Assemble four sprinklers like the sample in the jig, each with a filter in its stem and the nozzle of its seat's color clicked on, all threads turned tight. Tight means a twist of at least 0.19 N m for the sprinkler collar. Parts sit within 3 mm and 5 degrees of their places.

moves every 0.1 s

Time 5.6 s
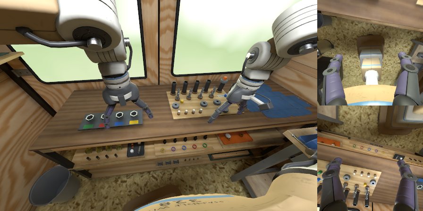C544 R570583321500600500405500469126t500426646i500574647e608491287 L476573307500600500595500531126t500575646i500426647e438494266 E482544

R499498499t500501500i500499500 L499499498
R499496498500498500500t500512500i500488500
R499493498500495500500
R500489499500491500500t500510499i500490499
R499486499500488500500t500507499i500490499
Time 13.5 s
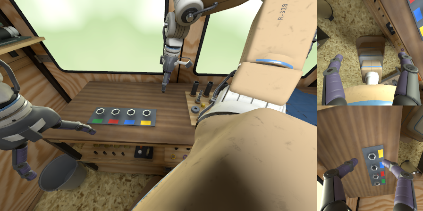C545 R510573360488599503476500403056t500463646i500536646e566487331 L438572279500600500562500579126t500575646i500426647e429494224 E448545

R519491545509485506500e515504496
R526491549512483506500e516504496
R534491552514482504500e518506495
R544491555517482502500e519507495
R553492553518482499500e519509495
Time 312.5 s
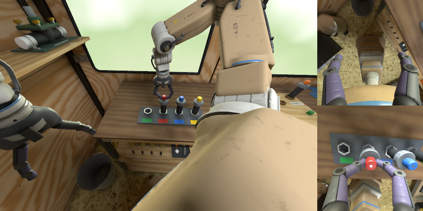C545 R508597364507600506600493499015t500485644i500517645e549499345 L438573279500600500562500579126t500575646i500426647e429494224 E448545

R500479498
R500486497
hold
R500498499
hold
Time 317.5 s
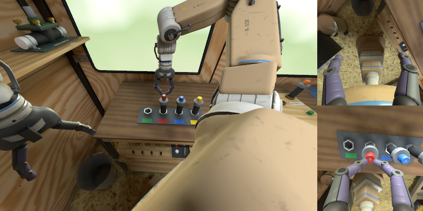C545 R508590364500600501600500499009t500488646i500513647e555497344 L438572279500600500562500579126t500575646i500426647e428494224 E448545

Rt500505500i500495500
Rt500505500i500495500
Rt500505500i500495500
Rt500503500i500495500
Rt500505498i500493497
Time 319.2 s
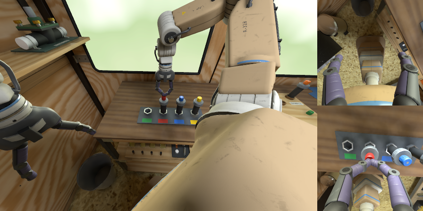C545 R509592364500600501600500499000t500496645i500506645e555499345 L438573279500600500562500579126t500575646i500426647e428494225 E448545

R501510499
R501510499
Ri500464476
R502509499499500500500
R501504499
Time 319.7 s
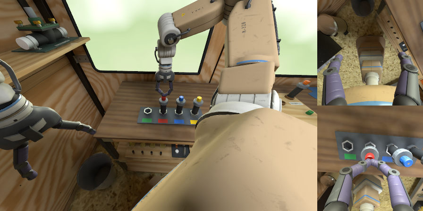C545 R509593365500600501600500499000t500496645i500506645e555499346 L438573280500600500562500579126t500575646i500426647e429495225 E448545

R501498498
R501492498
R500488497
R500489497
R500494497
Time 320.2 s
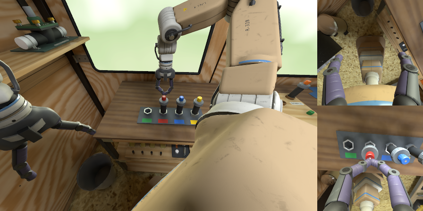C545 R509590364500600500600500499000t500496645i500506646e556498344 L438572279500600500562500579126t500575646i500426647e428494224 E448545

hold
hold
Ri500465476
Rt500513491i500476485
Rt500493499i500500497
Rt500480501i500518501
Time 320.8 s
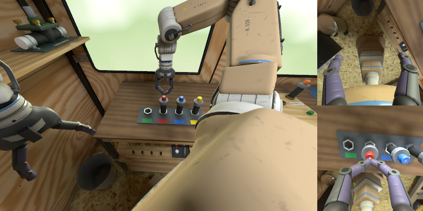C545 R509590364500600500600500499000t500494644i500505645e556497343 L438572279500600500562500579126t500575646i500426647e428494224 E448545

Rt500479501i500522502
Ri500518503
hold
Rt500499500
hold
Ri500500499
Rt500501500
Ri500499500
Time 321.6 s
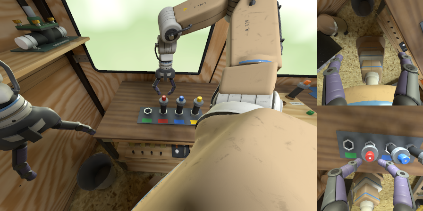C545 R509590364500600500600500499035t500474645i500525646e556498343 L438572279500600500562500579126t500575646i500426647e428494224 E448545

Ri500499500
R500500499
R500506499t500501501
R500513499
R500517499
R500516499
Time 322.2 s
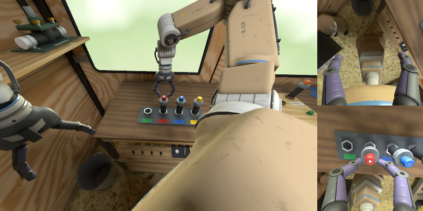C545 R509595364500600500600500499033t500475646i500525647e555500345 L438572279500600500562500579126t500575646i500426647e428494224 E448545

R500509498
hold
R501498498
hold
Rt500506500i500495500
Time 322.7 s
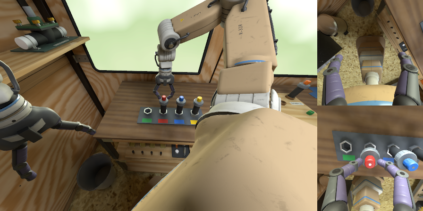C545 R509597364500600500600500499033t500475646i500525647e554501346 L438572279500600500562500579126t500575646i500426647e428494224 E448545

hold
Rt500506500i500495500
Rt500506500i500495500
Rt500506500i500495500
Rt500504498i500495498
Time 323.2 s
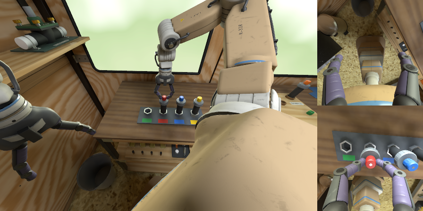C545 R509597364500600500600500499020t500483647i500520647e554501346 L438572279500600500562500579126t500575646i500426647e428494224 E448545

Rt500511495i500482493
Rt500519490i500471486
Rt500521489i500469484
R500493498t500521490
R500488498i500469485
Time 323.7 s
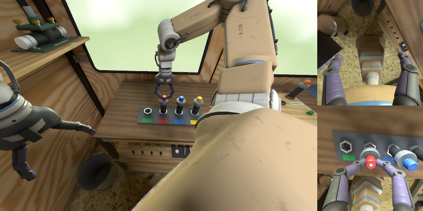C545 R509597364500600500600500499017t500485645i500518646e554501346 L438573279500600500562500579126t500575646i500426647e428494224 E448545

R500486499
R500488499
R500492499
hold
hold
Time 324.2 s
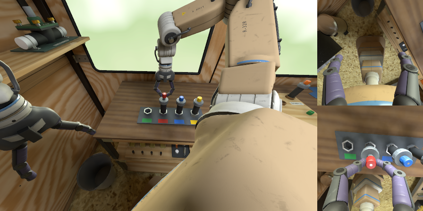C545 R508593364500600500600500499017t500485645i500518646e555499344 L438572279500600500562500579126t500575646i500426647e428494224 E448545

hold
R500503498
R500508497
R500510498
R500509498
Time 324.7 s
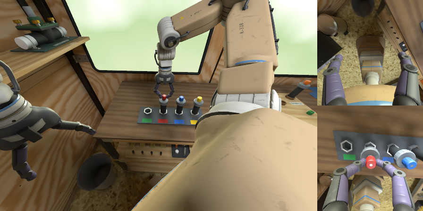C545 R508597364500600500600500499017t500485645i500518646e554500345 L438572279500600500562500579126t500575646i500426647e428494224 E448545

hold
R500500498
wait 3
Rt500510496i500483494
Rt500499500i500499500
R500497499t500498500i500502500
R500495499t500497500i500504500
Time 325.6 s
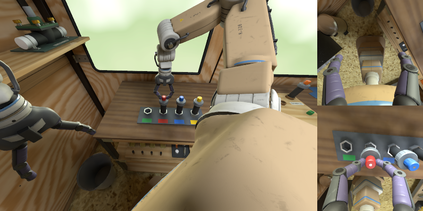C545 R508597364500600500600500499021t500482646i500520647e554501346 L438572279500600500562500579126t500575646i500426647e428494224 E448545

R500487498t500489500i500510500
R503479499t500480500i500518500e505495496
R515474504502502500500t500484500i500513500
R530474509504506500500t500492500
R543483513506508499500
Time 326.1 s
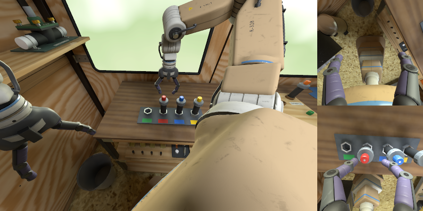C545 R514588366500600503600501495055t500464646i500535647e562499343 L438573279500600500562500579126t500575646i500426647e429494224 E448545

R549493515507509498500e533502488
R551499516507509498500e531502486
R552500517507510498500e528498483
R553499517507510498500e526499483
R554498517507510497500
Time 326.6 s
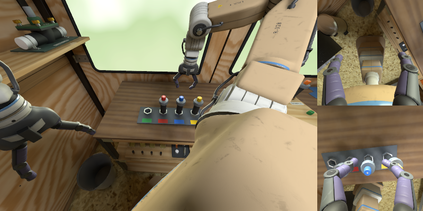C545 R540587376502599514598501479056t500463646i500536647e579499334 L438573279500600500562500579126t500575646i500426647e428494224 E448545

R553499516507510497500
R553500517507510497500
R553499517507510497500
R552498517507509496500
R553499517507510496500
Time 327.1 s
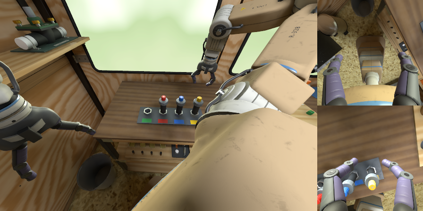C545 R567587385509597524593500463056t500463646i500536647e589501327 L438573279500600500562500579126t500575646i500426647e428494224 E448545

R553499517507510496500
R553499517507510496500
R552499517507510496500
R551499517507510496500
R552498518507510495500
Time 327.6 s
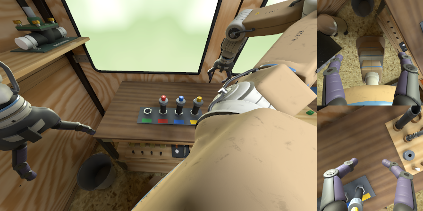C545 R594588395520593531585500447056t500463646i500536647e594503323 L437573279500600500562500579126t500575646i500426647e428494224 E448545

R551498517507509495500
R552499518506509495500
R551499517506510495500
R552499518506510494500
R552498518506510494500
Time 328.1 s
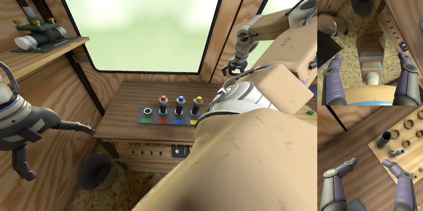C545 R620588405532588535574500433056t500463646i500536647e594508327 L437573279500600500562500579126t500575646i500426647e428494224 E448545

R551499518506509494500
R546506516506509495500
R541514514505508495500
R526519508503505496500
R511518503
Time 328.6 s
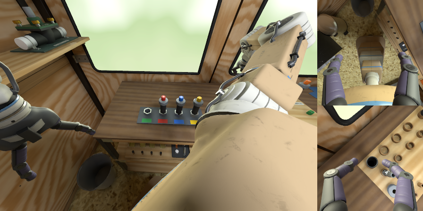C545 R642594413543583536564500423056t500463646i500536647e591521337 L437573279500600500562500579126t500575646i500426647e427494224 E448545

R502511500
hold
R500499498
hold
R500499498t500505500i500495500
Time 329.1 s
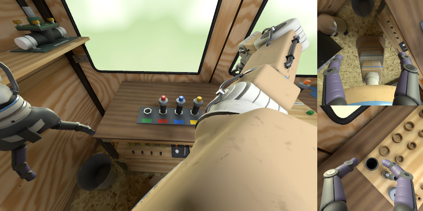C545 R643597413544582536564500423056t500464646i500536647e591523338 L437573279500600500562500579126t500575646i500426647e427494224 E448545

R501504496501500500500
R502510494t500501500i500499500
R502514494t500506499i500491498
R501516495t500501500i500499500
R500515497t500506499i500491499
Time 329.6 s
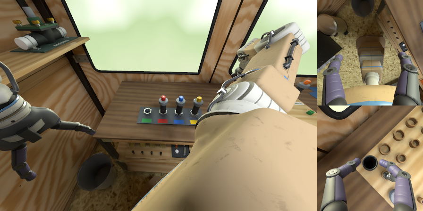C545 R644604412544582537564500423042t500470646i500529646e592525337 L437573279500600500562500579126t500575646i500426647e427494224 E448545

R499512498t500499501i500502501
R499506498t500499500
hold
Rt500499500
hold
Rt500505500i500495500
Rt500505500
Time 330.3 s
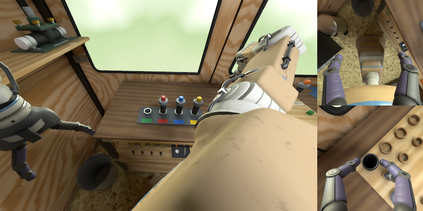C545 R643607412544582537564500423043t500470646i500529647e592527338 L437573279500600500562500579126t500575646i500426647e427494224 E448545

Rt500505500i500495500
Rt500505500i500495500
Rt500505500i500495500
Rt500502500i500496499
Rt500507498i500487496
Rt500513495i500479492
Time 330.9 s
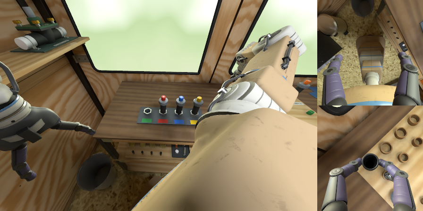C545 R643607412544582537564500423032t500476646i500524647e592527338 L437573279500600500562500579126t500575646i500426647e427494224 E448545

R500497498t500515494i500477491
R500486498t500516494i500477491
R500473498
R500457497e500484495
R499447497
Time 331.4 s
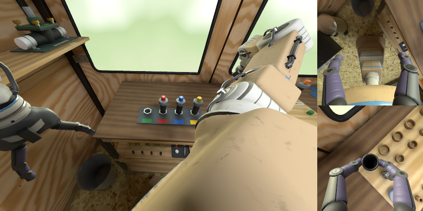C545 R643597412545582537564500423030t500477646i500523646e592522336 L437573279500600500562500579126t500575646i500426647e427494224 E448545

R494443496500498500500
R486445494500495500500
R474451490500491500500
R464458486500486500500
R456469483500483501500
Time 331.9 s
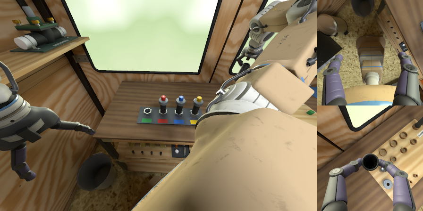C545 R633571408540581543573500432030t500477646i500523646e592503325 L437572279500600500562500579126t500575646i500426647e428494224 E448545

R452478482500481501500
R448486482499480501500e508485470
R448492483499480501500
R447496483499480501500
R448499482499480501500e512505481
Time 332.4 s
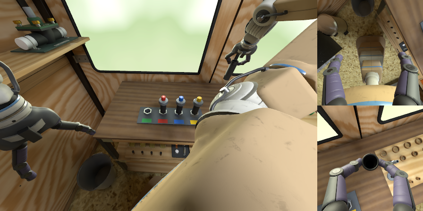C545 R607565401524581553592499460030t500477646i500523646e596495309 L437573279500600500562500579126t500575646i500426647e428494224 E448545

R447499482499479501500e519518486
R448499483500479501500e521525493
R447500483500479501500e518526499
R447499483499479501500e511519502
R446499483499479501500
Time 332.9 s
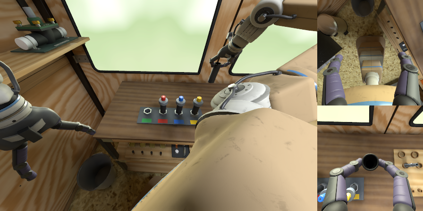C545 R580565392503581558600499496030t500477646i500523646e604504305 L437573279500600500562500579126t500575646i500426647e428494224 E448545

R447499484499480501500
R447500483499479501500
R447500483499479501500
R446499483500479501500
R447499484500480501500
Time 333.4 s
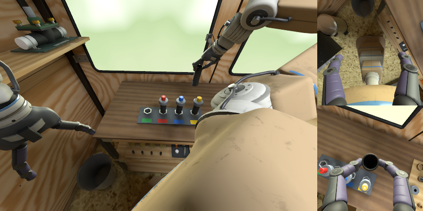C545 R552565384483582555595499531030t500477646i500523646e603505308 L437573279500600500562500579126t500575646i500426647e428494224 E448545

R447499484499479501500
R447499483499479500500
R448499484500479500500
R448499484500480501500
R447498484500480501500
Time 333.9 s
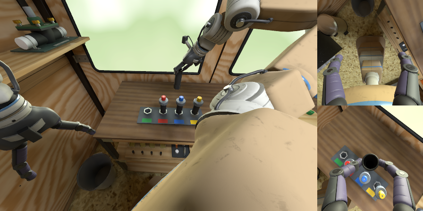C545 R525565377465582545578499563030t500477646i500523646e597505320 L438573279500600500562500579126t500575646i500426647e428494224 E448545

R447498484500480501500
R447498484500479501500
R449500484500480501500
R450507485500480500500
R454518486499482501500e468494522
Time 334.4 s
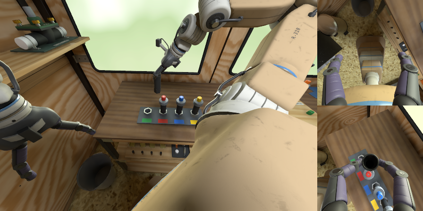C545 R497567369452582530551499586030t500477646i500523646e584502333 L438572279500600500562500579126t500575646i500426647e428494224 E448545

R463532489499485501500
R473544492500489501500
R484551495501494501500
R493551497501497501500
R499540498
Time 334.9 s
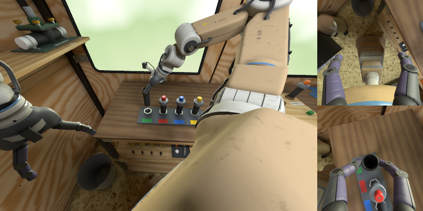C545 R484590365447583521535499594030t500477646i500523646e571508345 L438573279500600500562500579126t500575646i500426647e428494224 E448545

R501528499
R501514499500500501500
R501504499
hold
hold
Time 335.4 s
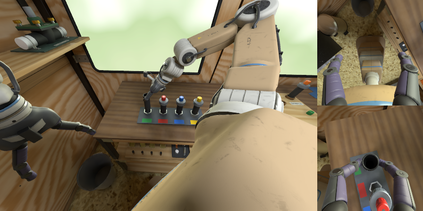C545 R484598365447582520535500594030t500477646i500523646e570513347 L438573279500600500562500579126t500575646i500426647e428494224 E448545

R500505498
R500512498500501501500
R500514499
R500513499
R500513498
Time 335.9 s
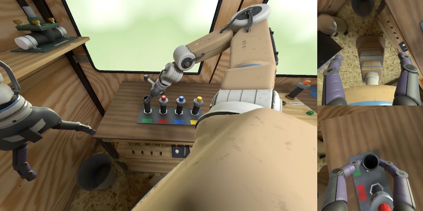C545 R484603365446582521536500593030t500477646i500523646e569516349 L438573279500600500562500579126t500575646i500426647e428494224 E448545

R501512498
R501506498
R501501499
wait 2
Rt500512496i500483494
Rt500504499i500494499
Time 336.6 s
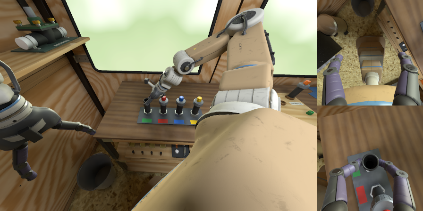C545 R484607365446581521536500593030t500477646i500523646e569518350 L438573279500600500562500579126t500575646i500426647e428494224 E448545

R500498499t500499500i500501500
R500495499t500497500i500503500
R501487498t500495500i500505500
R502476498t500494500i500506500
R508463501500502500500i500504500
